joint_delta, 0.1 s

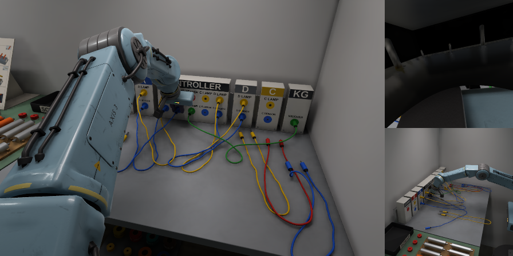R joints -19 66 -20 51 7 43 -7, 834 135 873, 49 -1 -87, -1 -100 0, 21. Torso joints 493. Base. Camera 37 -130 1238, 86 21 -47, 25 -97 1

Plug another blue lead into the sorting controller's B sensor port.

R498486502520502490500506 B500500500
